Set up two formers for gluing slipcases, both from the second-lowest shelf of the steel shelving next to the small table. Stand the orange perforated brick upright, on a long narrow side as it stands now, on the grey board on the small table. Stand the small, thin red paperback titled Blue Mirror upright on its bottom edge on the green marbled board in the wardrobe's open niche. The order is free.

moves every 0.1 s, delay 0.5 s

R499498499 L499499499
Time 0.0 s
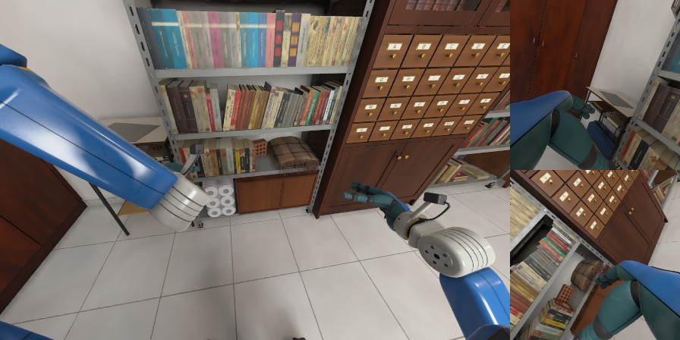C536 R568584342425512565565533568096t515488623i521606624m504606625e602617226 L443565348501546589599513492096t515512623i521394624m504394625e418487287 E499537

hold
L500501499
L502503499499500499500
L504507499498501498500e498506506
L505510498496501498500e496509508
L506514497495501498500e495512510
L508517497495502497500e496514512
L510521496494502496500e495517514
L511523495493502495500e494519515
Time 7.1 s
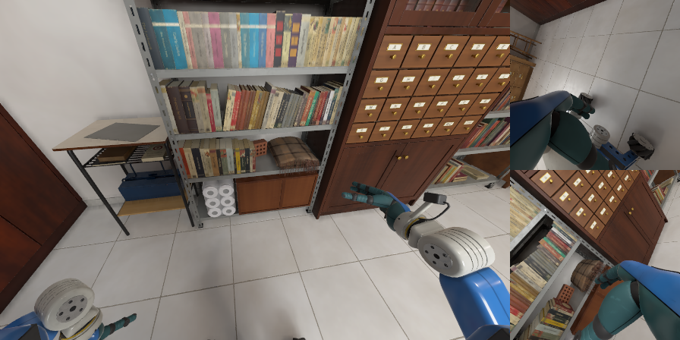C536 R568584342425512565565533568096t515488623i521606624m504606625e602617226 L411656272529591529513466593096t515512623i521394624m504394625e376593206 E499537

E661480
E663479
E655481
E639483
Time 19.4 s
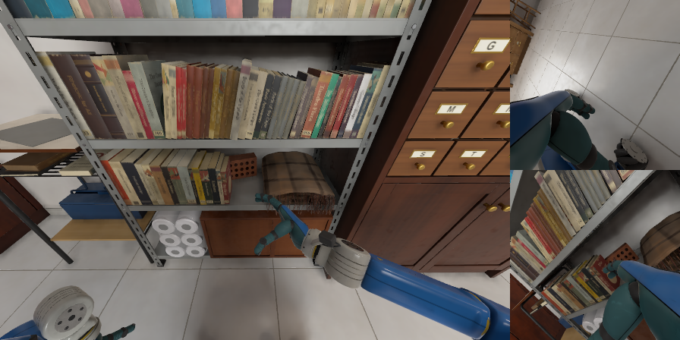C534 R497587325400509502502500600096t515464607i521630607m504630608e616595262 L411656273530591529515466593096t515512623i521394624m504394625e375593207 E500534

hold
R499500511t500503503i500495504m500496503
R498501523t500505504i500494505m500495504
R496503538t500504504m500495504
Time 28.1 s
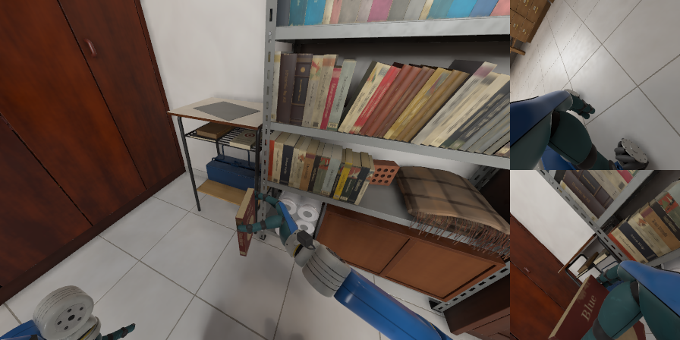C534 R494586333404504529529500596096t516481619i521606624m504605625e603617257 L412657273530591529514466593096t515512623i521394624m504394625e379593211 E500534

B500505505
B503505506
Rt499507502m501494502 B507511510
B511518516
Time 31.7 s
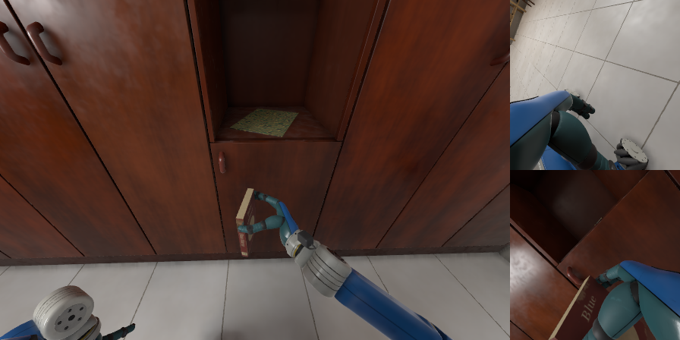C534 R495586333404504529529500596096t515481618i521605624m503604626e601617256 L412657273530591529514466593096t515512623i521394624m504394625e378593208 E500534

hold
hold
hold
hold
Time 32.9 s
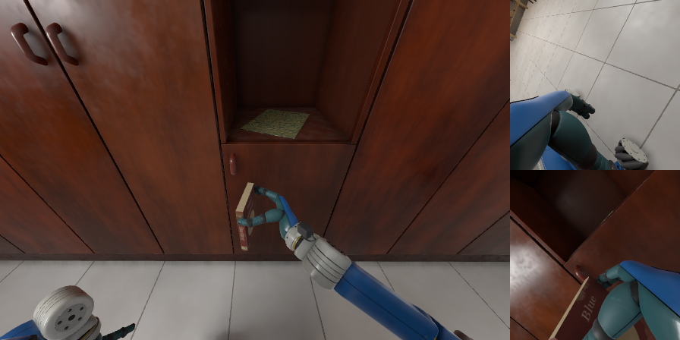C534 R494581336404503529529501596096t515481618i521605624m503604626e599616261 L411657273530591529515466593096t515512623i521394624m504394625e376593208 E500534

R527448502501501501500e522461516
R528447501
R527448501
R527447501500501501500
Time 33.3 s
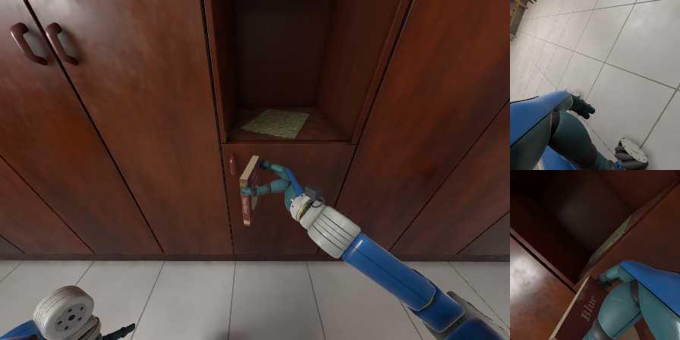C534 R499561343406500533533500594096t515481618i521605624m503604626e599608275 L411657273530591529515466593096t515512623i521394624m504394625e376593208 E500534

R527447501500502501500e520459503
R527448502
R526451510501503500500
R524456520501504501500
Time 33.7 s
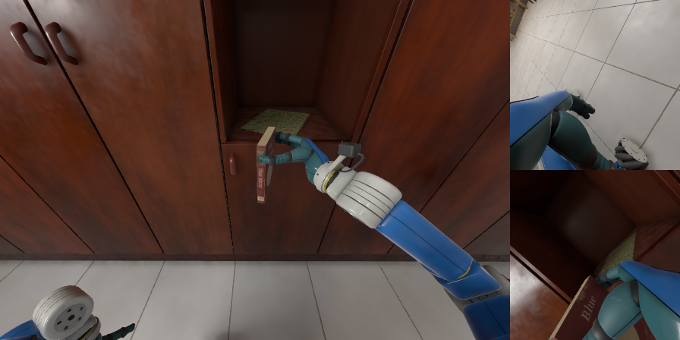C534 R509541345406499534534500594096t515481618i521605624m503604626e608592282 L411656273530591529515466593096t515512623i521394624m504394625e376593208 E500534

R517470535500507501500
R510483546500509501500t501508503m501495501
R503494554500511500500e480495525
R500499555501511500500e477498525
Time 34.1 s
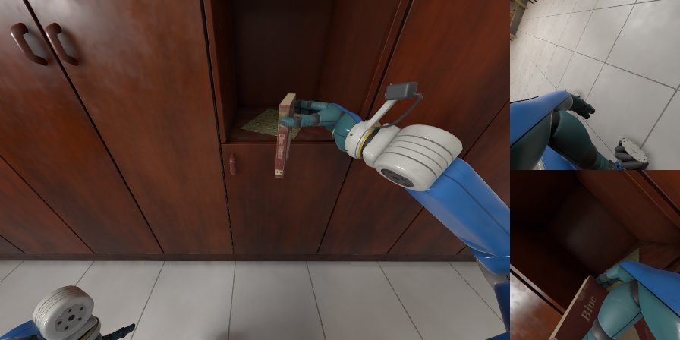C534 R519522346407499536536501593096t515481618i521605624m503604626e615577284 L411657273530591529515466593096t515512623i521394624m504394625e376593208 E500534

R500501555501511500500e476499524
R500503555500511500500
R499502555500511500500
R499502555500511500500
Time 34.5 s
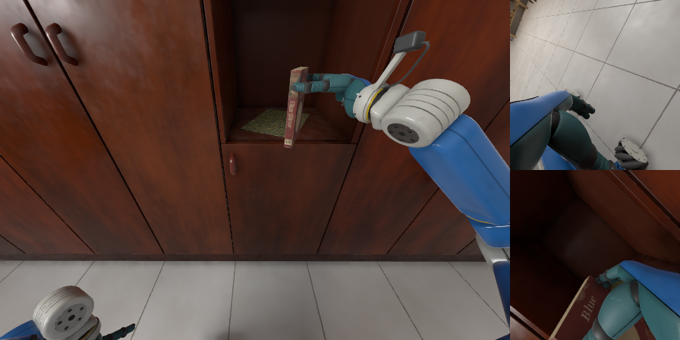C534 R525511361410498544544501590096t515481619i521605624m503604626e613568289 L411656273530591529515466593096t515512623i521394624m504394625e376593208 E500534

R499501555500511501500e468495523
R499502554500511501500e468493521
R499504549501510500500e469496518
R499508541501509500500e473498514
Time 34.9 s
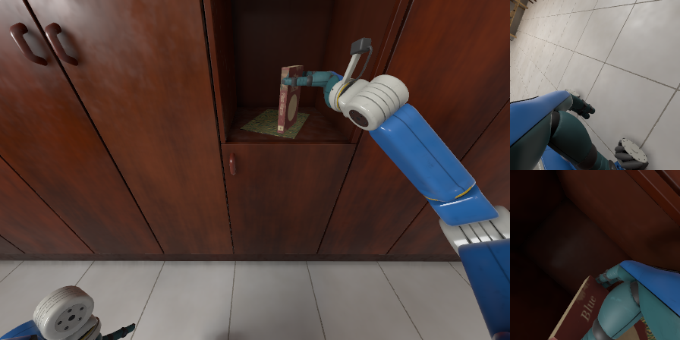C534 R526512383418498557557500582096t515481619i521605624m504605626e604567298 L411657273530591529515466593096t515512623i521394624m504394625e376593208 E500534

R500513526e482504508
R500514512e491507503
R500511503
hold
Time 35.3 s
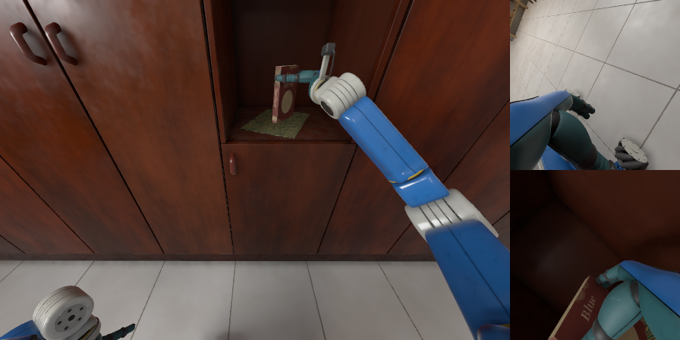C534 R526513405426498567567501574096t515481619i521605624m504605626e593565307 L411656273530591529515466593096t515512623i521394624m504394625e376593208 E500534

hold
hold
hold
R501500499
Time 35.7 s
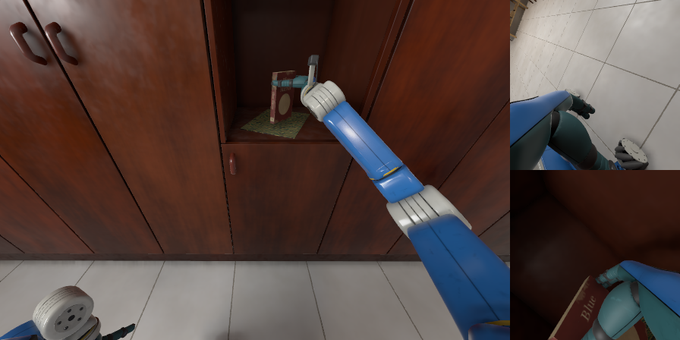C534 R526519415430498572572500570096t515481619i521605624m504605626e585566311 L411656273530591529515466593096t515512623i521394624m504394625e376593207 E500534

R501502499
R501503499
R500502498500500500500
R500502498
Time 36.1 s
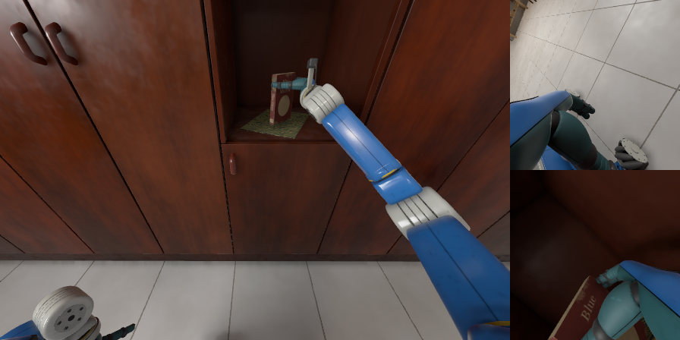C534 R526519415431497572572500570096t515481619i521605624m504605626e585567311 L411656273530591529515466593096t515512623i521394624m504394625e376593207 E500534

R501503498t500507502
R501504499
R501503499
R500503499
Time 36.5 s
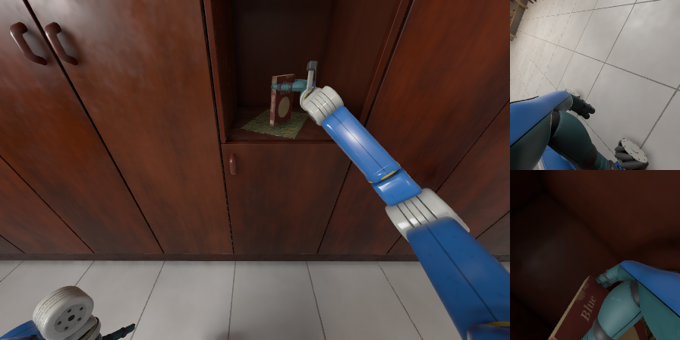C534 R526521415431498572572500569096t515481619i521605624m504605626e585568310 L411656273530591529515466593096t515512623i521394624m504394625e376593207 E500534

R501503499
R501503499
R501504499
R500498500
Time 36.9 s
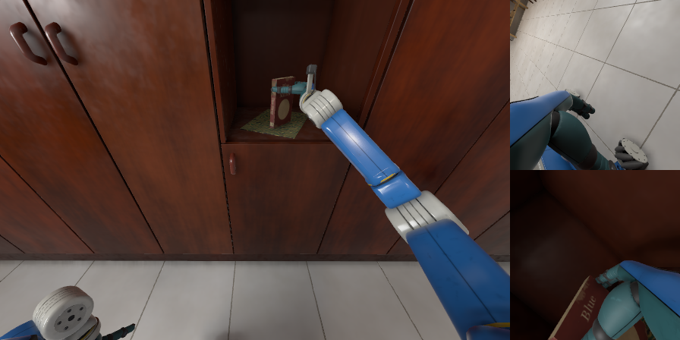C534 R526523415431498572572500569096t515481619i521605624m504605626e585569310 L411656273530591529515466593096t515512623i521394624m504394625e376593207 E500534

hold
Rt498508502
R501498499
hold
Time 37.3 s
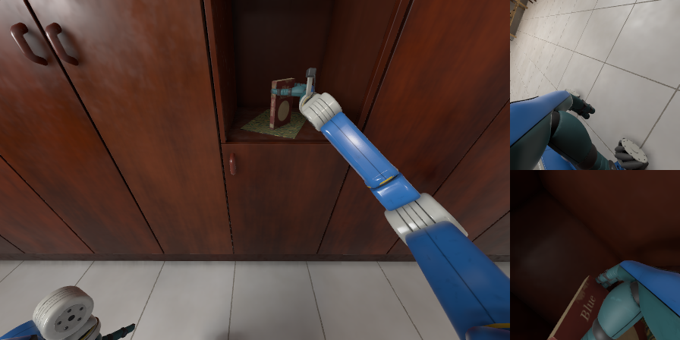C534 R526524415431497572572500569096t516481619i522605624m504605626e585571310 L411656273530591529515466593096t515512623i521394624m504394625e376593208 E500534

hold
Rt499505502i499492503m500497501
Rt500501500i500499500m500499500
Rt500498499i500502499m500502499
Rt499497498i500506497m500504498
Rt502494496i500511493m500512493
Rt501491493i500517489m500513492
Rt499494495i500514490m500510493
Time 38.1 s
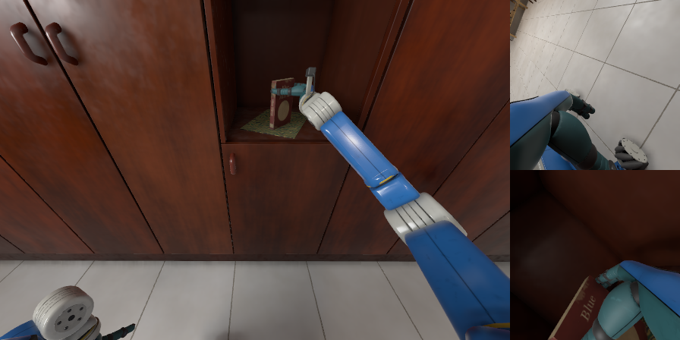C534 R526524415431498572572500569096t515480619i521606624m504605626e585570310 L411656273530591529515466593096t515512623i521394624m504394625e376593208 E500534

Rt499501500i500505496m500505497
R503499496m500502499
R510499489
R518499482
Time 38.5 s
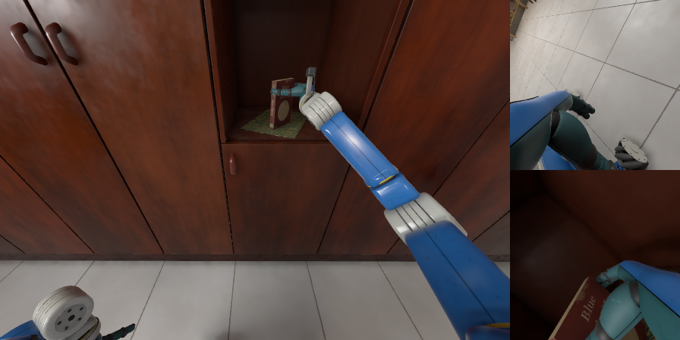C534 R526524415431498572572500569096t516475616i521612621m504612622e585570310 L411656273530591529515466593096t515512623i521394624m504394625e376593208 E500534

R522498475
R521497468500498500500t500505503i500491506m500490506e529505482
R516497459500496500500t500511507i500489508m500488508e533504478
R510496451500493500500i500489507m500488507e534503475
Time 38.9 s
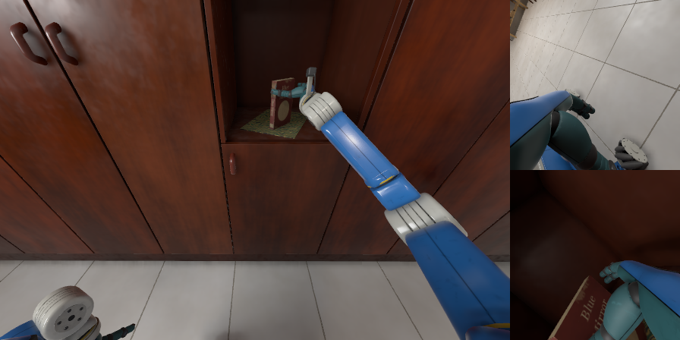C534 R526524415431498572572500570096t515473615i521621615m504620617e585571310 L411657273530591529515466593096t515512623i521394624m504394625e376593208 E500534

R504496445500492500500t500508505i500487506m500488504e532504473
R501496443500491500500t500509503i500487503m500489501e529503473
R500496442500490500500i500493502m500495500e528500472
R500496443500490500500i500496501m500497500e529498470
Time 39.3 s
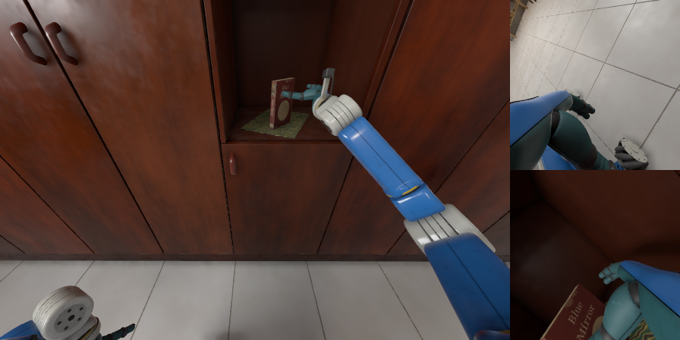C534 R534524404430498571571500570096t515476616i521616618m504615620e594573304 L411656273530591529514466593096t515512623i521394624m504394625e376593208 E500534

R499495445500490500500t500504501i500499500
R499495451500491500500t500498499i500497500
R499496463500493500500t500501501i500499500m500499500
R500497477t500503501
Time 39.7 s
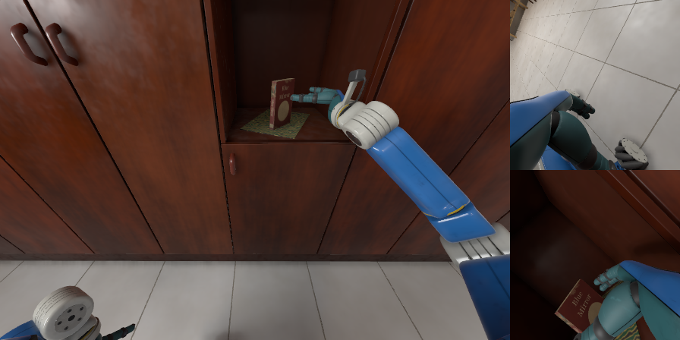C534 R535523383423498564564501577096t515488623i521600625m504600625e606575294 L411657273530591529515466593096t515512623i521394624m504394625e376593208 E500534

R500498489500498500500i500501500
hold
hold
hold
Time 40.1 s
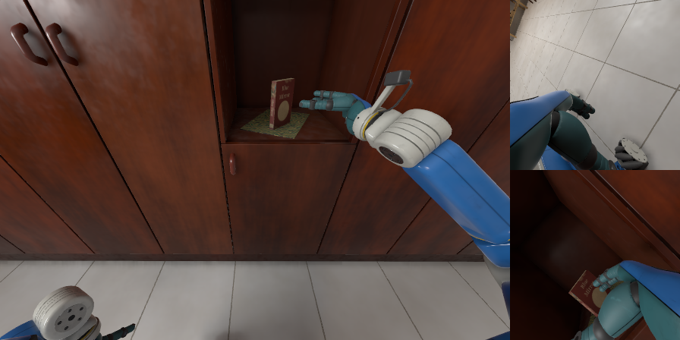C534 R534522363416498554554501584092t515491623i521597626m504599625e616574283 L411656273530591529515466593096t515512623i521394624m504394625e376593208 E500534

R500499499 B500499499
B498496495
B496491489
B493486482
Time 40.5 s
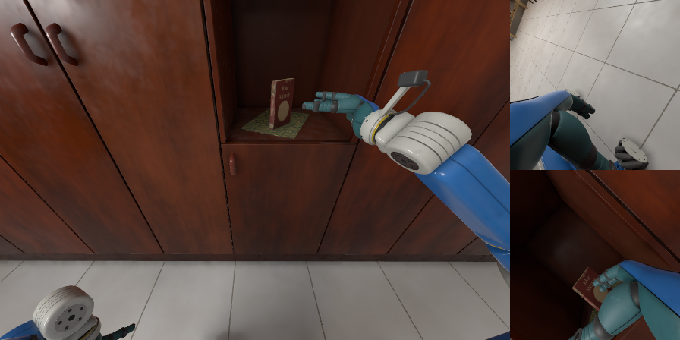C534 R534521358414498552552501586089t515495625i521598626m504599625e619574280 L411657273530591529515466593096t515512623i521394624m504394625e376593208 E500534

B490481474
B487476467
B485471461
B482466455
B480462449
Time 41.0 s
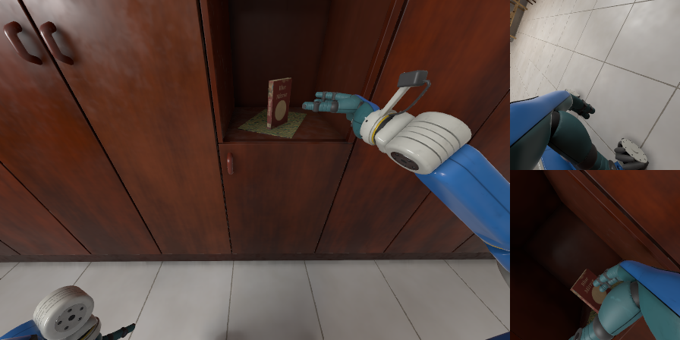C534 R534522358414498552552501586089t515495625i521598626m504599625e619574280 L412657273530591529514466593096t515512623i521394624m504394625e377593208 E500534

B477458443
B475454438
B472450432
B470448428
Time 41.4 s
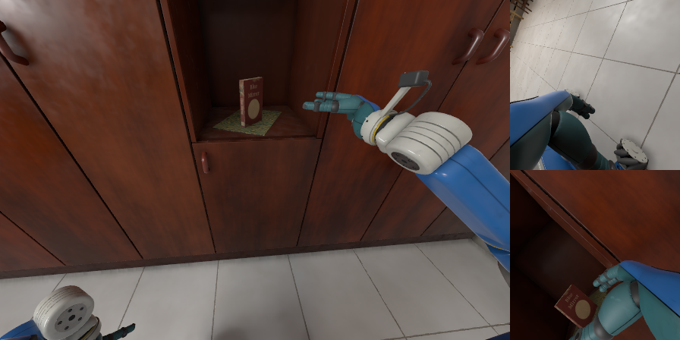C534 R534522358414498552552501586089t515495625i521598626m504599625e619574280 L412657273530591529515466593096t515512623i521394624m504394625e377593208 E500534

B468445425
B467443422
B466440418
B465440417
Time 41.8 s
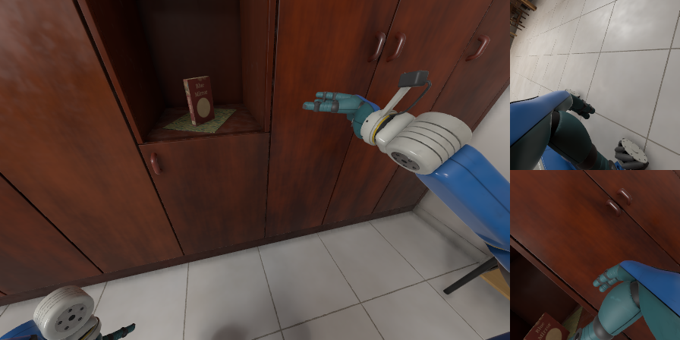C534 R534522358414498552552501586089t515495625i521598626m504599625e619574279 L412657273530591529515466593096t515512623i521394624m504394625e377593208 E500534

B464438415
B464438414
B463437412
B463437412
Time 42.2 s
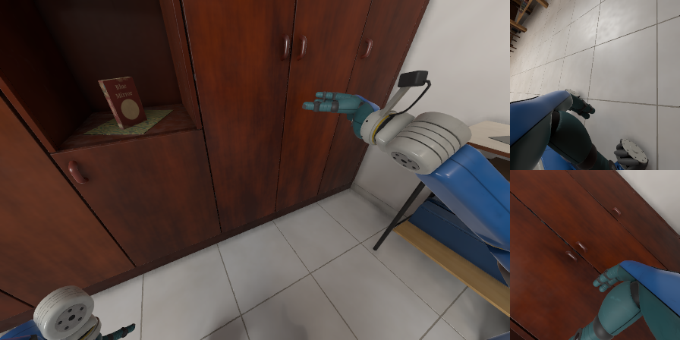C534 R534522358414498552552501586089t515495625i521598626m504599625e619574280 L412657273530591529515466593096t515512623i521394624m504394625e377593208 E500534

B463437413
B464438415
B465439417
B466441419
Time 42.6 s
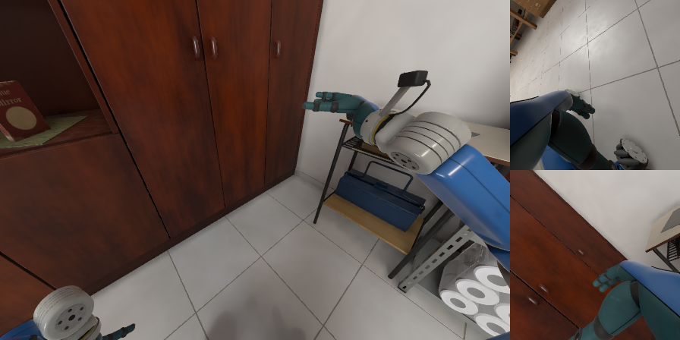C534 R534522358414498552552501586089t515495625i521598626m504599625e619574280 L411657273530591529515466593096t515512623i521394624m504394625e376593208 E500534

B467443421
B469446425
B470448428
B473452434
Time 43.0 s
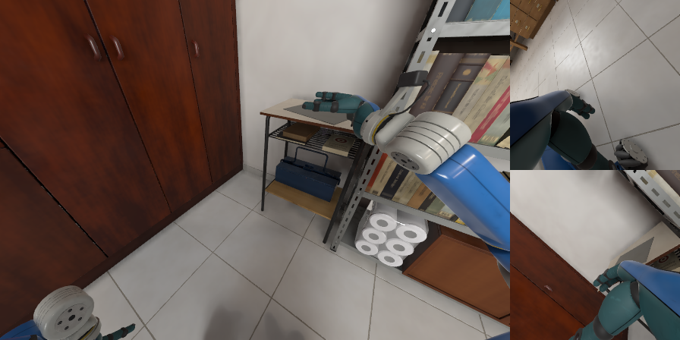C534 R534522358414498552552501586089t515495625i521598626m504599625e618574280 L411656273530591529515466593096t515512623i521394624m504394625e376593208 E500534

B475454438
B477459444
B479462449
B482467455
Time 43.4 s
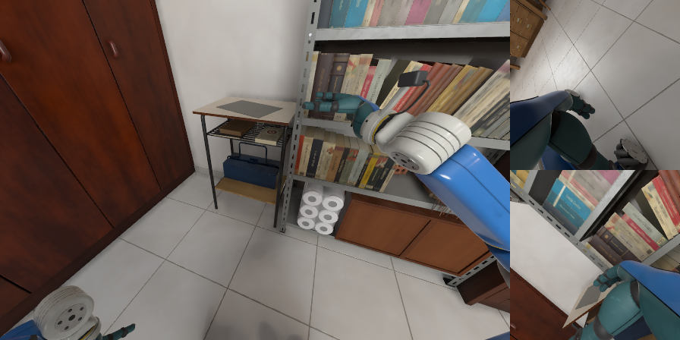C534 R534522358414498552552501586089t515495625i521598626m504599625e618574280 L411656273530591529515466593096t515512623i521394624m504394625e376593208 E500534

B485471461
B488477468
B491481475
B493487482
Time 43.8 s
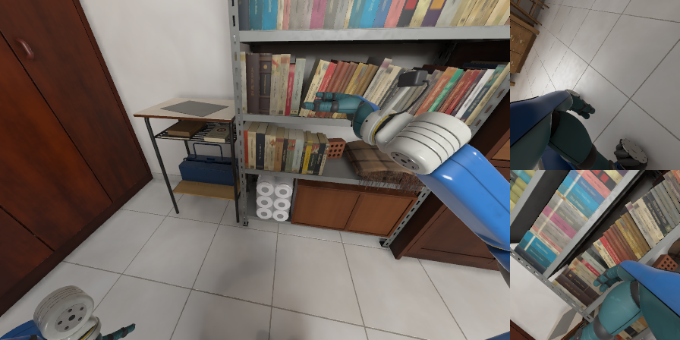C534 R534522358414498552552501586089t515495625i521598626m504599625e618574280 L411656273529591529515466593096t515512623i521394624m504394625e375593208 E500534

B496492488
hold
hold
hold
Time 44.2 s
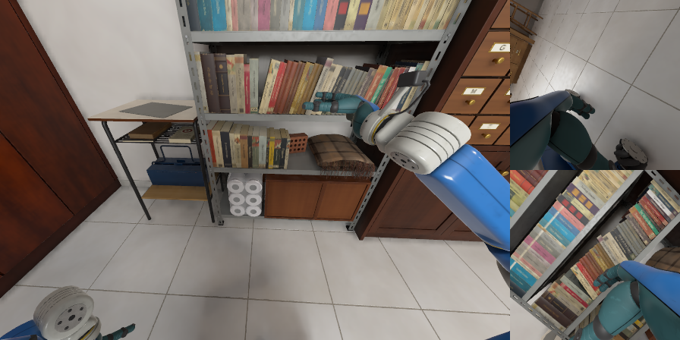C534 R534522358414498552552501586089t515495625i521598626m504599625e618574280 L411656273529591529515466593096t515512623i521394624m504394625e375593208 E500534

hold
hold
hold
R501504502500496499500t500504500i500496500m500496500
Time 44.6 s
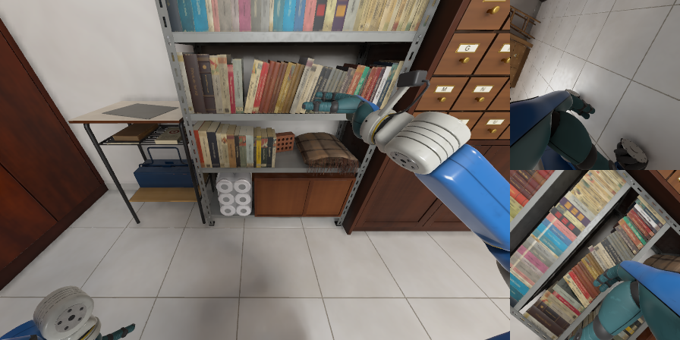C534 R534522358414498552552501586089t515495625i521598626m504599625e618574280 L411656273529591529515466593096t515512623i521394624m504394625e375593208 E500534

R502511506500492498500
R503519510499486497500
R504524513499483496500t500503500i500498500
R505526514500482496500t500500499i500500499
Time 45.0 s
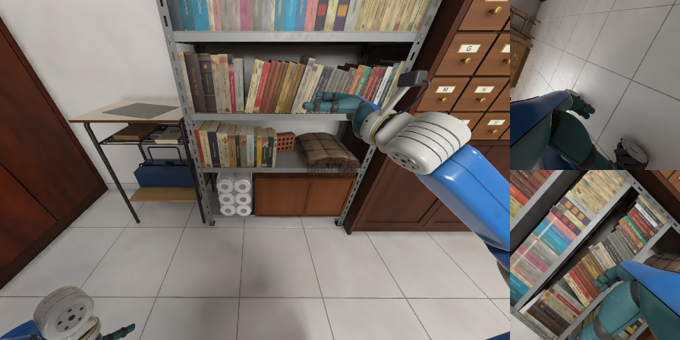C534 R534522358414498552552501586089t515495625i521598626m504599625e618574280 L411656273530591529515466593096t515512623i521394624m504394625e376593208 E500534

R505527515500482496500t500505500i500497500m500497500e512479487
R506528516499483496500t500499500i500501500m500499500e503492498
R506529517499484496500e490519510
R505535518500483496500m500501500e477543519
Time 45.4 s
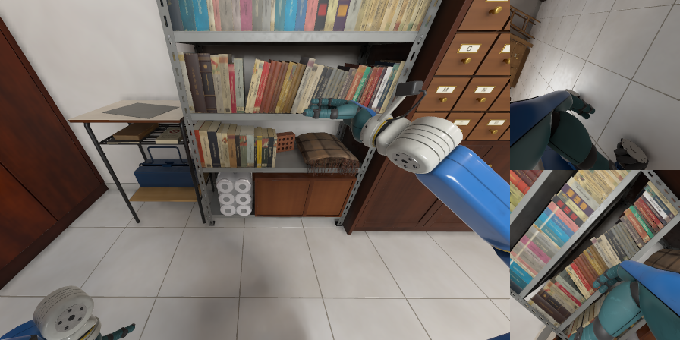C534 R534527361408501540540500592081t515499625i521594626m504595625e621574276 L411657273530591529515466593096t515512623i521394624m504394625e376593208 E500534

R505543521500482496500e468549524
R505549523500482496500
R505551524501485497500
R505552524501489498500
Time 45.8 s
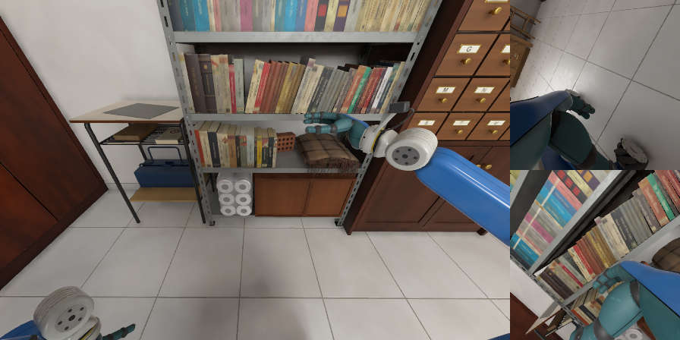C534 R536539366402506518518500598077t515501625i521593625m504593625e625568272 L411657273530591529515466593096t515512623i521394624m504394625e376593208 E500534

R505553524500494498500
R505553523500496498500
R505551523
R505544520500498499500
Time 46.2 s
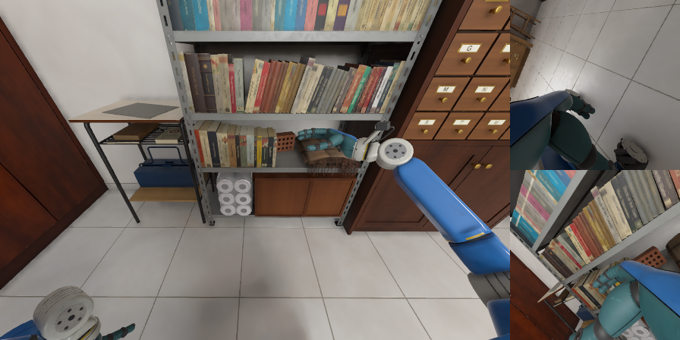C534 R538556374401511494494500600080t515499625i521594625m504594625e614585280 L411656273530591529515466593096t515512623i521394624m504394625e376593208 E500534

R504533515
R503519509
R501508503
hold
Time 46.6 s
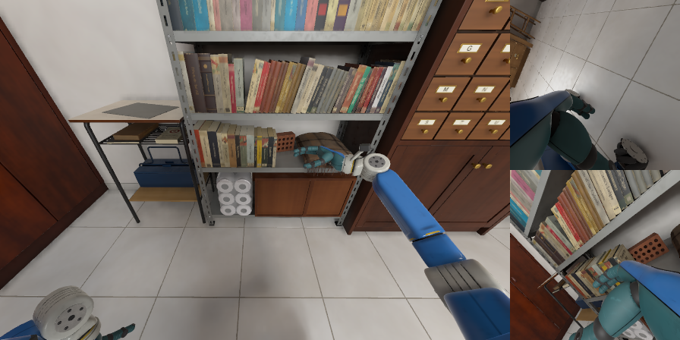C534 R540578383402513485485500599080t515499625i521594625m504594625e602594287 L411656273530591529515466593096t515512623i521394624m504394625e376593208 E500534

R500499499
hold
hold
hold
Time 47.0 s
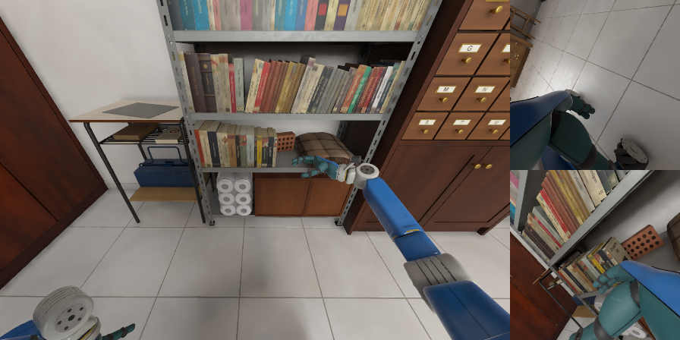C534 R542590389402513484483500599080t515499625i521594625m504594625e595596291 L411656273530591529515466593096t515512623i521394624m504394625e376593208 E500534

B502500500
B508500500
B517500499
R500500501500499500500 B528499499
B537499499
B546499500
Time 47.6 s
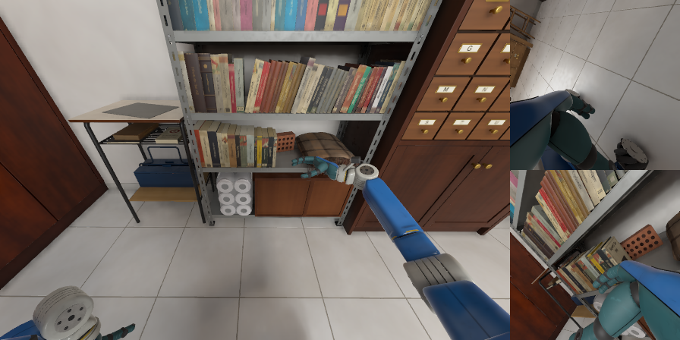C534 R542590389402514484484500599080t515499625i521594625m504594625e595596291 L411656273530591529515466593096t515512623i521394624m504394625e376593208 E500534

B553499500
B559499499
B565499499
B569499499
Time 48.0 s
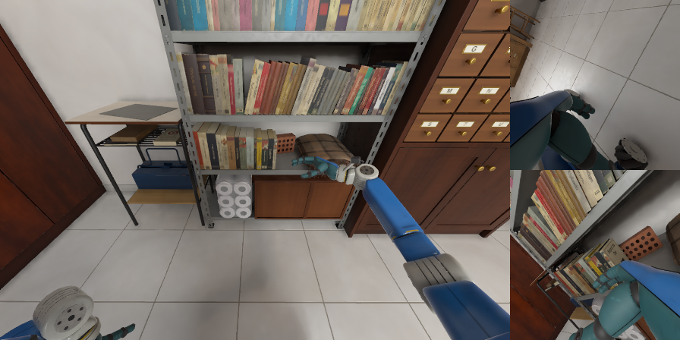C534 R542590389402514484483500599080t515499625i521594625m504594625e595596292 L411656274530591529515466593096t515512623i521394624m504394625e376593208 E500534

B571498499
B571498499
B570498499
R501498499 B568499498
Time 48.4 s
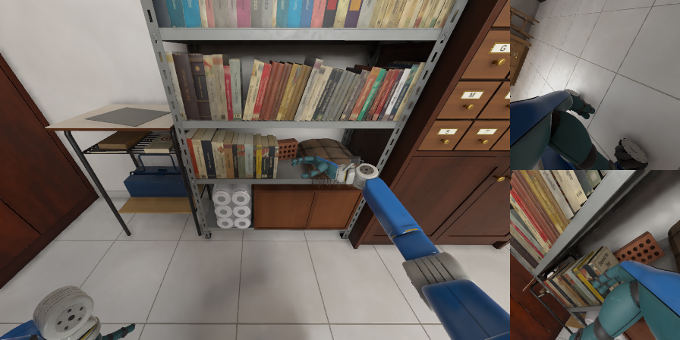C534 R542590389402514483483500599080t515499625i521594625m504594625e595596292 L411656274530591529515466593096t515512623i521394624m504394625e376593208 E500534

B564499499
B559499499
B552499499
B544499499
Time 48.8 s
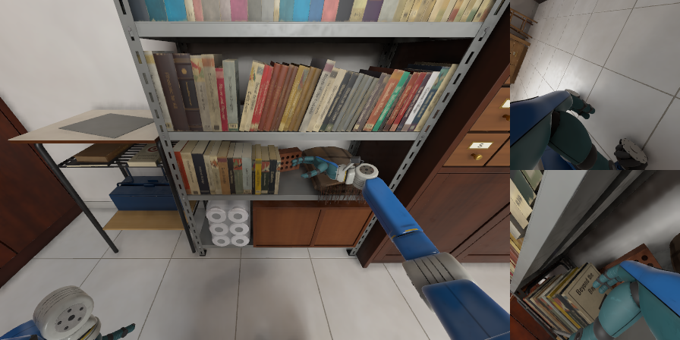C534 R542590389402514483483500599080t515499625i521594625m504594625e595596292 L411656273530591529515466593096t515512623i521394624m504394625e376593208 E500534

B535499500
B526500500
B516500500
hold
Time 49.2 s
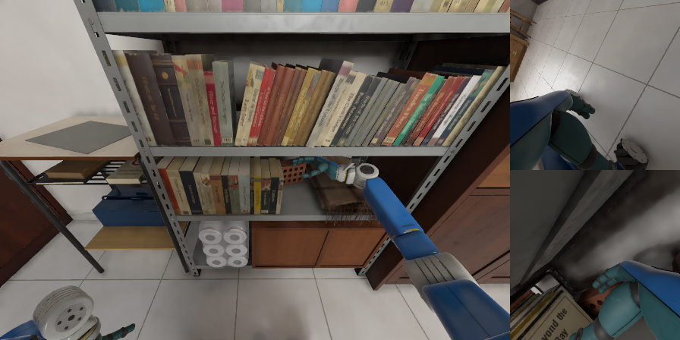C534 R542590389402514483483500599080t515499625i521594625m504594625e595596291 L411656273530591529515466593096t515512623i521394624m504394625e376593207 E500534

hold
hold
hold
hold
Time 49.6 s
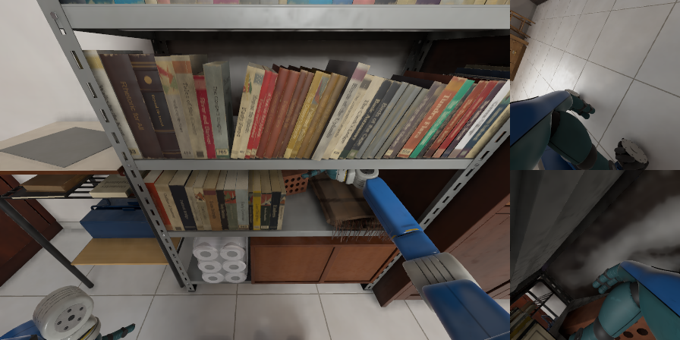C534 R542590389402514483483500598080t515499625i521594625m504594625e595596291 L411656273530591529515466593096t515512623i521394624m504394625e376593207 E500534

hold
R498498499
R490495500501503497500
R480493501501505494500
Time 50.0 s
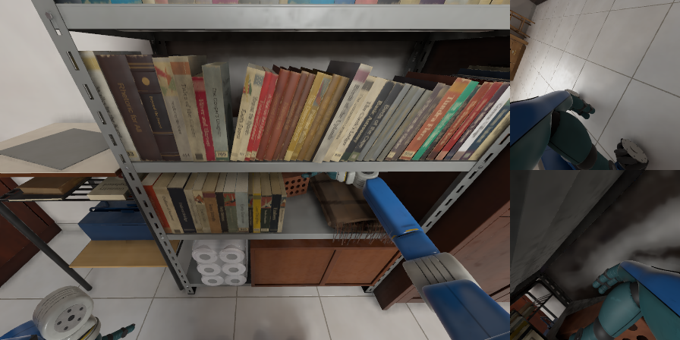C534 R542590389402514483483500599080t515499625i521594625m504594625e595596292 L411656273530591529515466593096t515512623i521394624m504394625e376593208 E500534

R476496502502503489500
R477503503502499485500
R484508505503495483500
R490509505504493483500
R495509505504492484500
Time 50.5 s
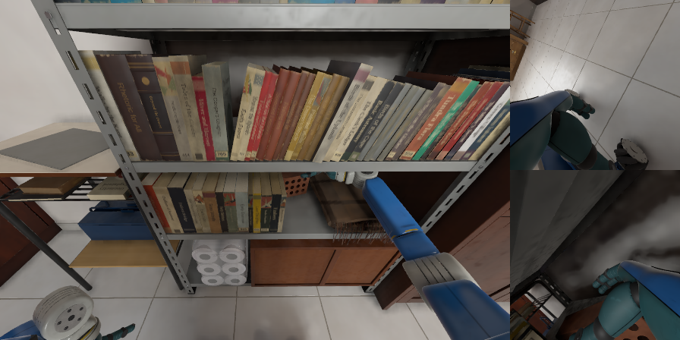C534 R540590389402515484484500599080t515499625i521594625m504594625e595596291 L411656273530591529515466593096t515512623i521394624m504394625e376593208 E500534

R496509504503492486500
R497506503502494489500
R498504502502496493500
hold
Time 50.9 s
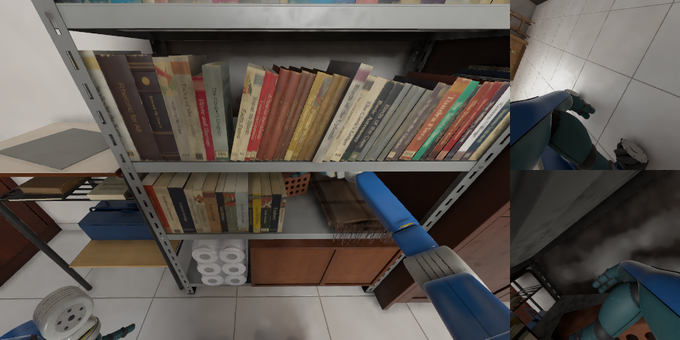C534 R532591391407533485484500599080t515499625i521594625m504594625e595592294 L411656273530591529515466593096t515512623i521394624m504394625e376593208 E500534

R500500500500499499500
R501499499
hold
hold
